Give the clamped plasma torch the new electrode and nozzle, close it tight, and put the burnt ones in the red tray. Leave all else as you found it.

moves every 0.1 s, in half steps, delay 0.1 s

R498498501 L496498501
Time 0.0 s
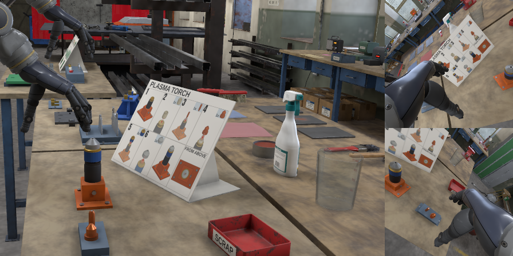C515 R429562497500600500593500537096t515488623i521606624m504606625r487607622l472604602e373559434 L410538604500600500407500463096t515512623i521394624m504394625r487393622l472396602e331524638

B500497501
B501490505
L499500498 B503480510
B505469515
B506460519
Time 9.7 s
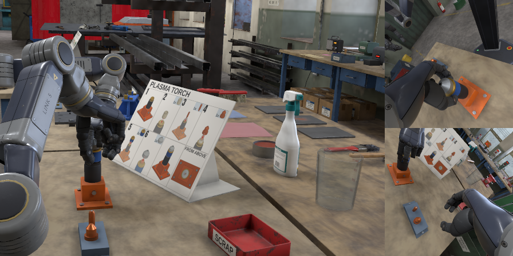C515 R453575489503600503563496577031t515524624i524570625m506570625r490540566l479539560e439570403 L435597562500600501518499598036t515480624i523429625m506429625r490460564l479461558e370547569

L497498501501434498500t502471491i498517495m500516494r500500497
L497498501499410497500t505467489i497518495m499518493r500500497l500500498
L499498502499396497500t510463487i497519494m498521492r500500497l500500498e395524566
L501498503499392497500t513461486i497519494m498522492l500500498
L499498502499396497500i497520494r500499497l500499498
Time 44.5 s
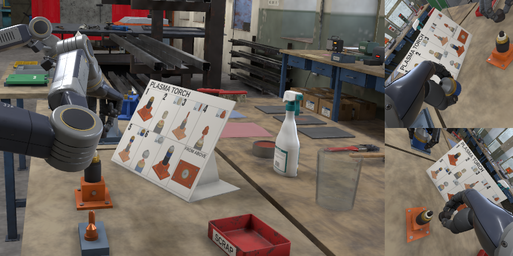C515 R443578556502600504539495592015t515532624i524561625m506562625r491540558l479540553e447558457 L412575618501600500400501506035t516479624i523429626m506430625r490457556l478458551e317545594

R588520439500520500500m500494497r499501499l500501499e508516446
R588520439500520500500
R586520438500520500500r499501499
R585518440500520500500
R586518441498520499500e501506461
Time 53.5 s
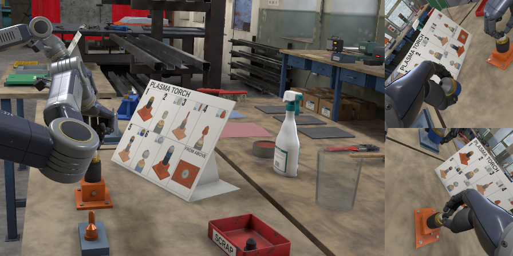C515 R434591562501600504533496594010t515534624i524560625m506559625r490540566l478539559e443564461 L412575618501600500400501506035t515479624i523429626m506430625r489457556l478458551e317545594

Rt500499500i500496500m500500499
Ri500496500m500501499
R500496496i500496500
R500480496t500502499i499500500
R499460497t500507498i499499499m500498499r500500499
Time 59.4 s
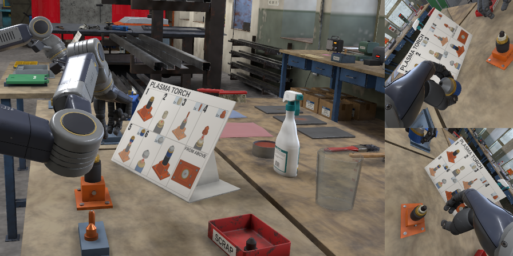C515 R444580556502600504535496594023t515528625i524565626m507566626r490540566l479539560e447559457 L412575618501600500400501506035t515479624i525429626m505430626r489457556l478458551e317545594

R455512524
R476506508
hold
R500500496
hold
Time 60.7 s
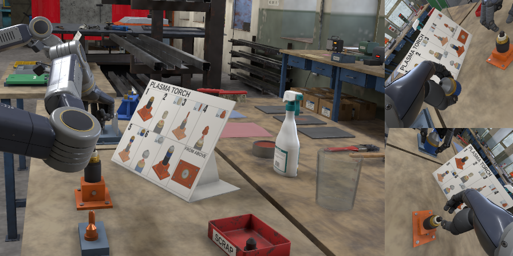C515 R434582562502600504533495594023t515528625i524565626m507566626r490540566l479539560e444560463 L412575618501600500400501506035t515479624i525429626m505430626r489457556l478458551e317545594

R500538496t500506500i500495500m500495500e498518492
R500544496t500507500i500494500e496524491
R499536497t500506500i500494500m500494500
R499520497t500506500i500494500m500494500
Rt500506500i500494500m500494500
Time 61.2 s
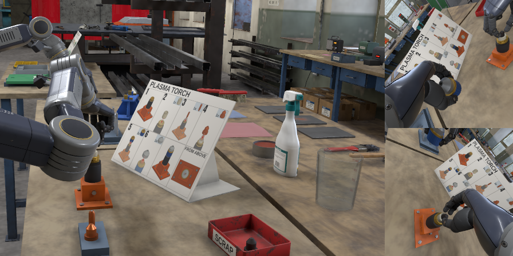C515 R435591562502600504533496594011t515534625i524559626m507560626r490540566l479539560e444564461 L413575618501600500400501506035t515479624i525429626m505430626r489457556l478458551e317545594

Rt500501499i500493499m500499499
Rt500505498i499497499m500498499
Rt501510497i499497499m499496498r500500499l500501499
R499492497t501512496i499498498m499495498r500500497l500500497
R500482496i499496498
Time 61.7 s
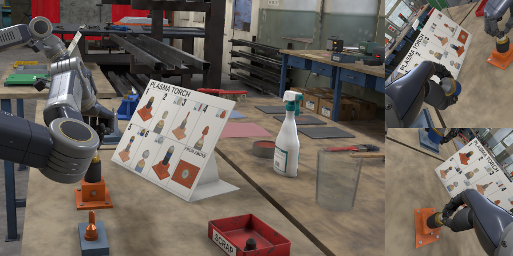C515 R434591562502600504533496594006t515536625i524556626m506558626r490540565l479539559e444564461 L412575618501600500400501506035t515479624i525429626m505430626r489457556l478458551e317545594

R499474497t501510497r500500497l501500497
R498472496t501509498r500500497 Li497524492
R498466496i499495498l501501498
R499460497t501511497i499494498m500494498r500500497l500500498
R499462497t501512496m500493497l500500498
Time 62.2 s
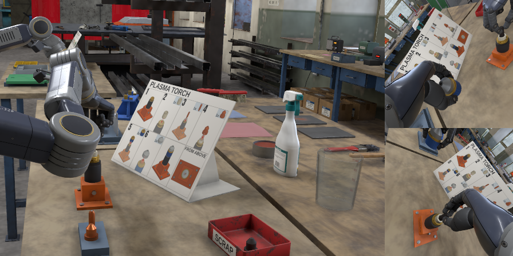C515 R434584562502600504533495594006t515536625i524556625m506558626r491540561l479540555e444560463 L412575618501600500400501506034t515479624i525429626m505430626r489457556l478458551e317545594

R499468497t501513496i498494498r499500497l500500498
R500482496r499501498l500501498
Rt501512496
Rr500501499l500501499
hold
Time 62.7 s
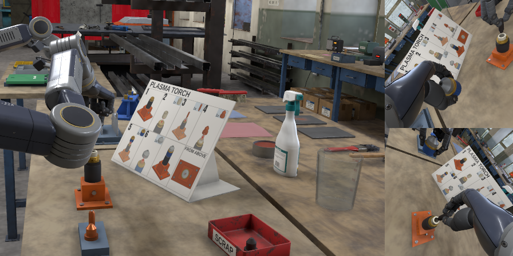C515 R435579562502600504533495594005t515537625i524556625m506558626r490541557l479541552e444558464 L412575618501600500400501506034t515479624i525429626m505430626r489457556l478458551e317545594

R500496496
R515484488500502500500r500501499l500501499e506490490
R534476476500508500500e511484483
R559488462500514500500e514494466
R579506448500518500500r500502499e514512452
R590516443500518500500e512516446
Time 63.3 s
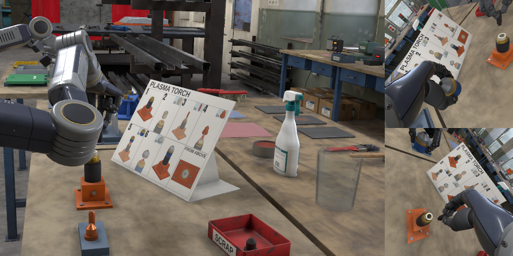C515 R444576556502600504540496591005t515537625i524556625m506558626r490542556l478542551e447557456 L412575618501600500400501506034t515479624i525429626m505430626r489457556l478458551e317545594

R592516444500520500500e510516447
R591516446500520500500e507512450
R589514445500520500500
R589516445500520500500
R590516443501520498500
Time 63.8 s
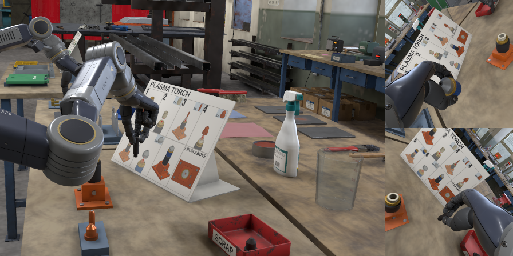C515 R469581541502600504556496582005t515537625i524556625m506558626r490543555l478542551e449561443 L412575618501600500400501506034t515479624i525429626m505430626r489457556l478458551e317545594

R590514443501520498500e502504466
R589514445500520500500e503498473
R589514445500520500500e501498479
R589516445500520500500e501498484 Lt506460485m500519493
R589516445501520498500
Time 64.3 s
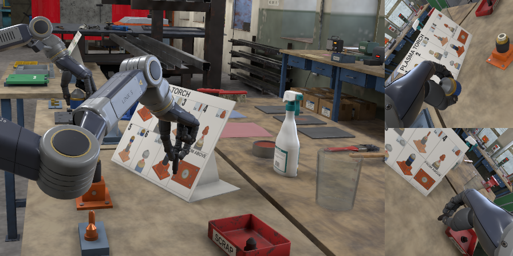C515 R492585528503600503570496572005t515537625i524556625m506558626r490543555l478542551e449561436 L413575618501600500400501506034t515479624i525429626m505430626r489457556l478458551e317545594

R588514446501520498500
R588516446500520500500
R585522447498518499500 Lt504460484i495525491
R577536452499514497500
R566548459501510498500e499502509
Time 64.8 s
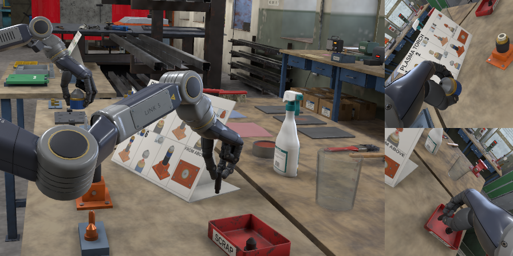C515 R519592513503600502582496557005t515537625i524556625m506558626r490543555l478542551e450561435 L413575618501600500400501506035t517480624i524429626m506431626r489457556l478458551e317545594

R544550471
R528542482499502497500
R510524492
R499506497t500512496 Lt502460484i498524491
hold
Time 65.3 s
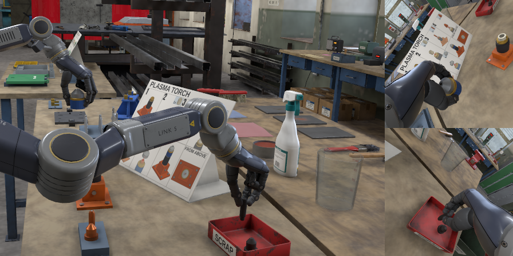C515 R528602507504600502584495554005t515537625i524556625m506558626r490543555l478542551e449563436 L413575618501600500400501506035t518480624i523429625m505431626r489457556l478458551e317545594

hold
hold
hold
Lt501460484i498524492
hold
hold
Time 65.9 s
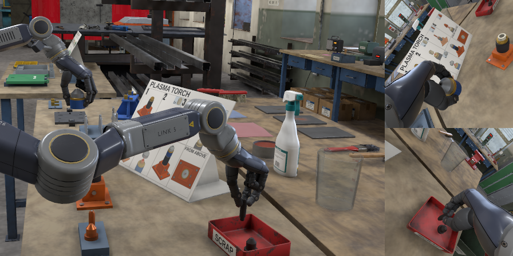C515 R528602507504600502584495554005t515537625i523556625m506558626r490543555l478542551e449563436 L413575618501600500400501506035t517480624i523429625m505431626r489457556l478458551e317545594

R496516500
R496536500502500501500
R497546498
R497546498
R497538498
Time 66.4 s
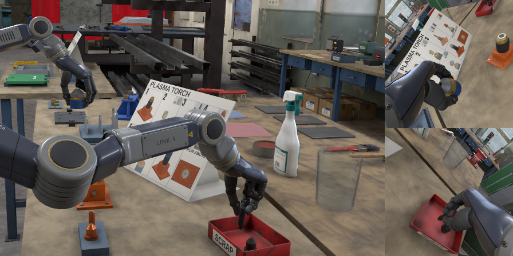C515 R528609507503600503584496554005t515537625i523556625m506558626r490543555l478542551e448566437 L413575618501600500400501506035t515480624i524430625m505431626r489457556l478458551e317545594

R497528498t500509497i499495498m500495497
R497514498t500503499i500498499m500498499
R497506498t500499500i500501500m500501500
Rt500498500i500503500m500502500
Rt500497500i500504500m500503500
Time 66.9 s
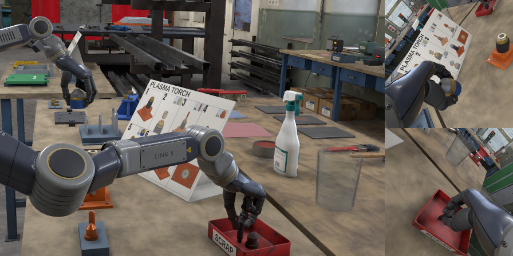C515 R528616507504600503584495554008t515535625i524557625m506559626r490543555l478542551e447569437 L413575618501600500400501506035t515480624i524430625m505431626r489457556l478458551e317545594

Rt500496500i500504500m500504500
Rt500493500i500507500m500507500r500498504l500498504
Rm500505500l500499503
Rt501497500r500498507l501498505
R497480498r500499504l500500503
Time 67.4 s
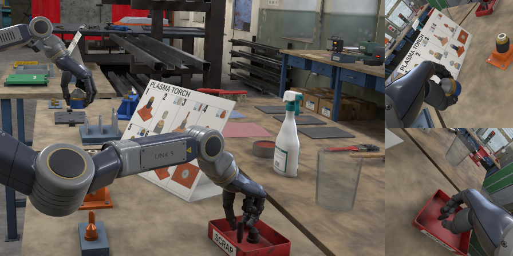C515 R528616507504600503584495554022t514528625i524565625m506566626r490542559l478540554e447569437 L413575618501600500400501506035t515480624i524430625m505431626r489457556l478458551e317545594

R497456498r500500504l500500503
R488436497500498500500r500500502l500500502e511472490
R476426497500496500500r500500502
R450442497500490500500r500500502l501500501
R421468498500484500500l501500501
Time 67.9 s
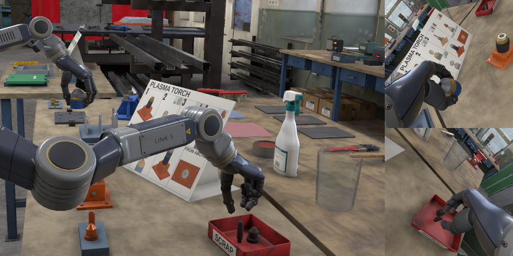C515 R526604507504600503583495555024t515528625i524566625m506566626r490541564l478540558e448565434 L413575618501600500400501506035t515480624i524430625m505431626r489457556l478458551e317545594

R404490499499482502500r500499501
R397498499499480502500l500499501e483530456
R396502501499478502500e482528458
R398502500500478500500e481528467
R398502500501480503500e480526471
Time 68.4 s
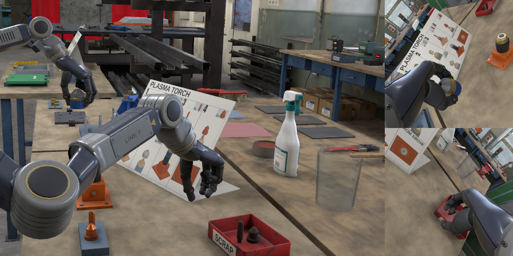C515 R501600507504600503573495568024t515528625i524566625m506566626r490540566l479539559e444572421 L413575618501600500400501506035t515480624i524430625m505431626r489457556l478458551e317545594

R396502501501480503500e480524476
R396502501499478502500e480524478
R397502502499478502500e482522484
R398502500499478502500e482520487
R398504500501480503500e482520487
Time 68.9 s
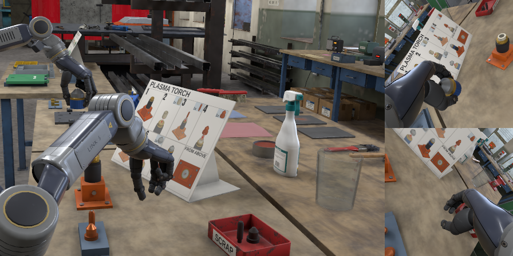C515 R474600508503600504558495581024t515528625i524566625m506566626r490540566l479539559e438579414 L413575618501600500400501506035t515480624i524430625m505431626r489457556l478458551e317545594

R401508500501484503500e482520491
R407514501500488500500e482522496
R422516501500492500500
R442514499
R466508498
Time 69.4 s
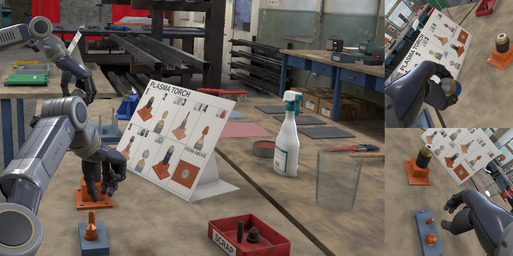C515 R447603508502600505547495588024t515528625i524566625m506566626r490540566l479539559e432586411 L412575618501600500400501506035t515480624i524430625m505431626r489457556l478458551e317545594

R487504499
hold
hold
hold
hold
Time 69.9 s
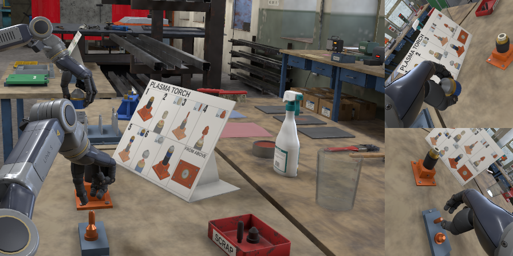C515 R444604508502600505547495588024t515528625i524566625m506566626r490540566l479539559e431587411 L413575618501600500400501506035t515480624i524430625m505431626r489457556l478458551e317545594

hold
R500500496
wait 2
R498518499
R499538497498500499500t500506500i500496500m500495500
R499542497i500495500m500494500
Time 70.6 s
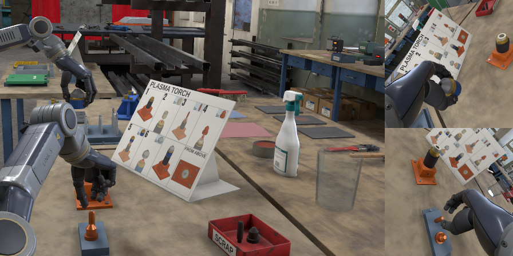C515 R445607508502600504547495588023t515528625i524566625m506566626r490540566l479539559e430588411 L413575618501600500400501506035t515480624i524430625m505431626r489457556l478458551e317545594

R501536498t500507500i500495500m500494500
R498522499t500506500i500495500m500494500
Rt500506500i500495500m500494500
Rt500501499i500495500m500499499
Ri500494500
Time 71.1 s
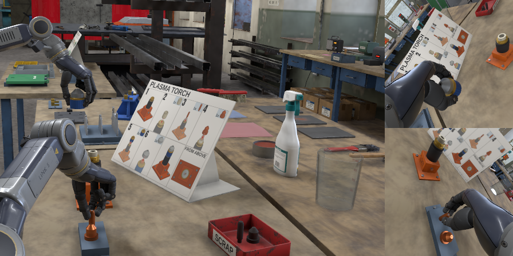C515 R445614508502600504547496588008t516535625i524557626m506558626r490540566l479539559e426591410 L412575618501600500400501506035t515480624i524430625m505431626r489457556l478458551e317545594

Rt500505499i500499500m500497499 Lt503460485m500519492
Rt500510498i499499499m500495499
R499496497t501513497i499498498m500494498r500500497l501500497
R499482497m500494497
R498464499t500510497i499496498m500493497r500500497e526478507
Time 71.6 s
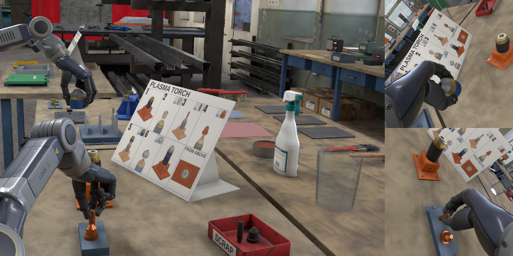C515 R445613508502600504547496588006t516537625i524556625m506558626r491540564l479539558e426591410 L413575618501600500400501506035t515480624i524430625m506431626r489457556l478458551e317545594

R497442508500498500500r500500497l501500497
R494426520t500511496i499496499
R489422540500496500500t500512496i499495499m499492497r500500497
R486428560500494500500t500513495m499491496r499500497l500500498
R484438575500492500500t500513496e550444583
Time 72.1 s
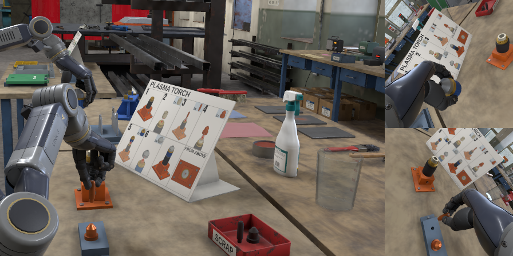C515 R443594517502600504544496590005t516537625i524556625m506558626r491539560l480539554e440580422 L413575618501600500400501506035t515480624i524430625m506431626r489457556l478458551e318545594

R482446581500490500500i499495498r500501498l500501498e539448585
R482450585500490500500e529450589
R482454585502490501500e519452587
R482460585503492499500r499501499l500501499e508456585
R482468585503494499500e500462583
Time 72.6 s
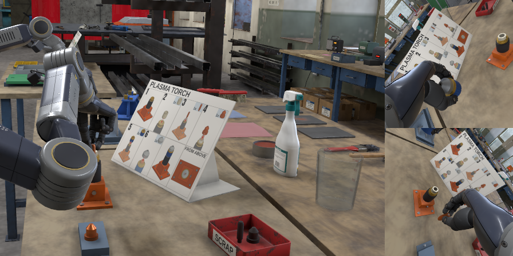C515 R439581541502600503536496593005t516537625i524556625m506558626r490540558l479540552e447565446 L413575618501600500400501506035t515480624i524430625m506431626r489457556l478458551e317545594

R482482585503496499500
R481494583501496498500r500501499l500501499
R485502566
R490506546
R495504523r500502499
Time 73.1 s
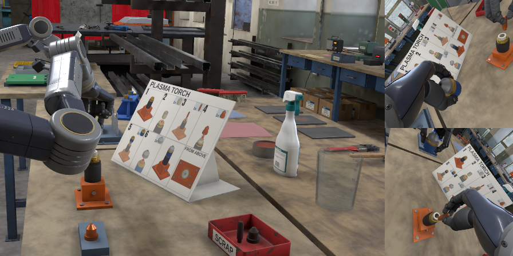C515 R434580561502600503533496594005t516537625i524556625m506558626r490542556l478542551e444560464 L412575618501600500400501506035t515480624i524430625m506431626r489457556l478458551e317545594

hold
hold
hold
hold
hold
R497508493503500499500
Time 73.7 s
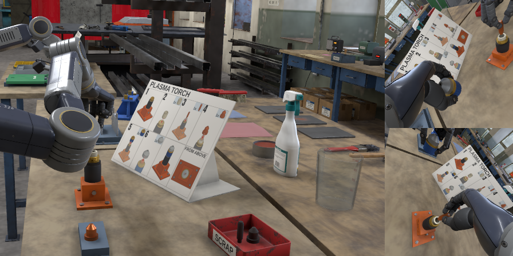C515 R434580562502600504533496594005t516537625i524556625m506558626r490543556l478542550e444560464 L412575618501600500400501506035t515480624i524430625m506431626r489457556l478458551e317545594

R496518491504500498500
R498522492
R499524494 Lt504459485
R499526497e499510494
R499526497e499508494
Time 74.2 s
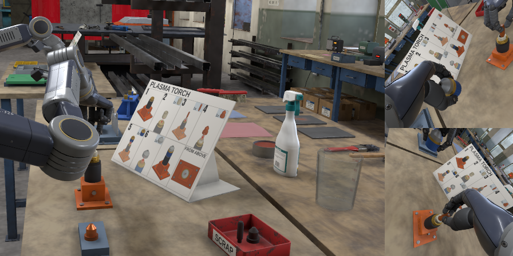C515 R434586561503600505533494594005t516537625i524556625m506558626r490543556l478542550e443564462 L412575618501600500400501506035t515480624i524430625m506431626r489457556l478458551e317545594

R499524497
R499522497
hold
R498502496
R498500496
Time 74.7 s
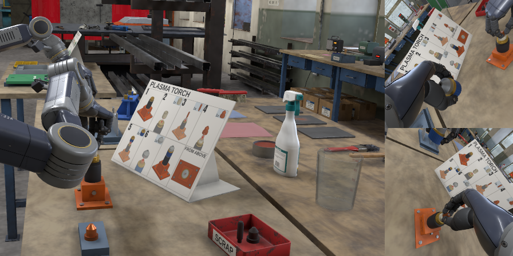C515 R434591561503600505533494594005t516537625i524555625m506558626r490543556l478542550e443566461 L412575618501600500400501506035t515480624i524430625m506431626r489457556l478458551e317545594

hold
Rt500510497i499497499m500494498
Rt500503499i500499499m500498499
Rt500499500i500501500m500501500
Rt500498500i500502500m500502500
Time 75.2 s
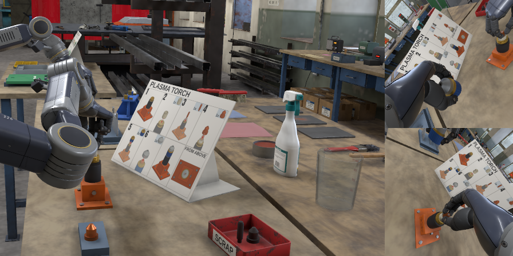C515 R434591561503600506533494594006t516536625i524556625m506558626r490543556l478542550e443567461 L412575618501600500400501506035t515480624i524430625m506431626r489457556l478458551e317545594

Rt500497500i500503500m500503500
Rt500496500i500504500m500504500
Rt500492499i500508500m500508499r500498504l501498502
Rt499494499m500506499l500498505
Rm500502499r500498507l500499504
Rm500499500r500500504l500499506
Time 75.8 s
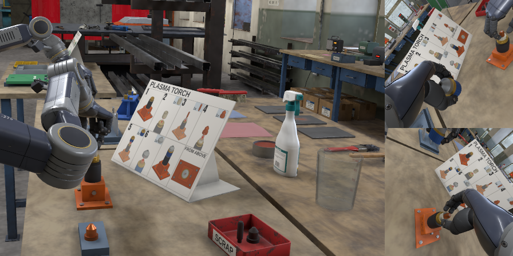C515 R434592561503600505533494594023t515528624i524565625m506567625r490541559l478540554e443567461 L412575618501600500400501506035t515480624i524430625m506431626r489457556l478458551e317545594

R499494497r500500502
R499472497r500500502l500500504
R501452491m500501500
R507456462500504500500r500500502
R513472430500508500500t500499500i500501500r500500502l501500500e518498452
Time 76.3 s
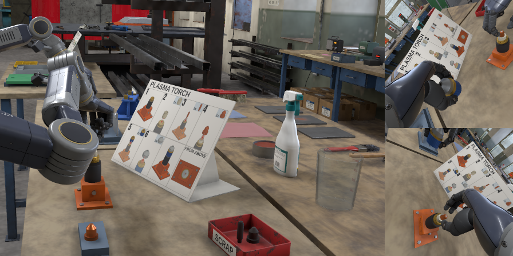C515 R434586561503600505533494594024t515527624i524566625m506566625r490541564l478539559e443564462 L412575618501600500400501506035t515480624i524430625m506431626r489457556l478458551e317545594

R518498407499512502500e517516428
R520518397499512502500t500498500i500502500m500501500e508532415
R519526394499512502500t500499500e501538408 Lt505459485i497523493m500520491
R519526394499514502500t500499500i500502500m500502500e492538410
R519526394499514502500e484540405
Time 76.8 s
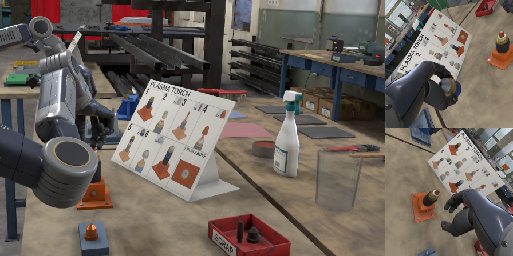C515 R439586538503600505542494590027t515526624i524568625m506568625r490541566l479539559e446569442 L413575618501600500400501506035t515480624i524430625m506431626r489457556l478458551e317545594

R519528394499512502500t500498500e475538404
R520530397499512502500m500501500e465538405
R519534401497512501500i499501500e456540409
R517546409497508501500e443542415
R514554421499506502500e433544423
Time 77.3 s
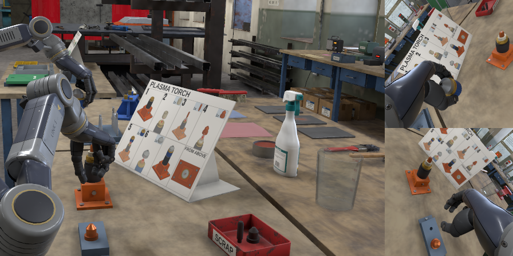C515 R445596507503600505554495584031t515524624i524569625m506570625r490541566l479539559e434583411 L413575618501600500400501506035t516480624i524430625m507431626r489457556l478458551e317545594

R510552443e440536441
R507542462
R503524480498500499500
R500508493
hold
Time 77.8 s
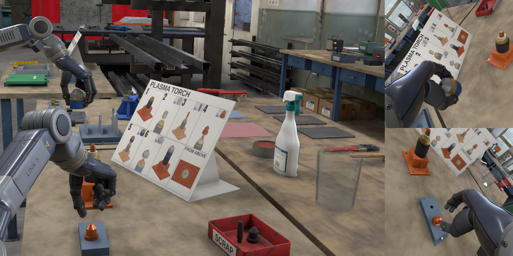C515 R447606496502600504555495583031t515524624i523570625m506570625r490541566l479539559e424589401 L413575618501600500400501506035t516480624i524430625m507431626r489457556l478458551e318545594

hold
R498514499
R498530499
R499538497
R499536497t500504500i500497500m500496500
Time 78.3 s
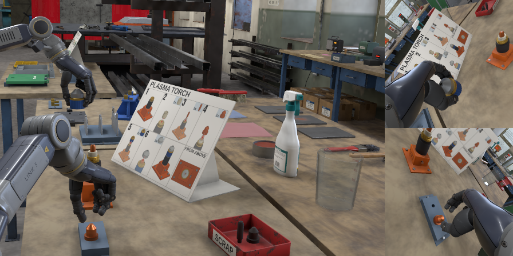C515 R447610496502600504556496583031t515524624i523570625m506570625r490541566l479539559e421591401 L413575618501600500400501506035t516480624i524430625m507431626r489457556l478458551e318545594

R498532499i500496500m500495500
R498526499t500504500m500495500
R498514499t500504500i500496500m500495500
Ri500496500m500495500
Rt500504500i500496500m500495500
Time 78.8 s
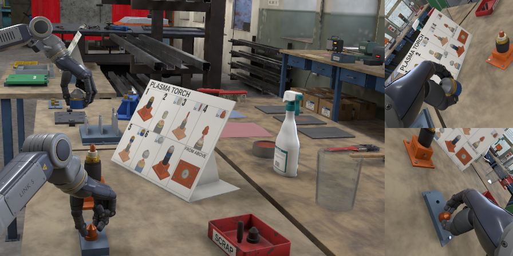C515 R447618496502600504556495583020t515529624i523565625m506563625r490541566l479539559e416595400 L413575618501600500400501506035t516480624i524430625m507431626r489457556l478458551e318545594

Rt500499500i500496500m500500499
Ri500496500m500501499
Ri500495500
R499498497t500502500i501500500
R499482497t501507499i500499499m500497500r500500499l500500499
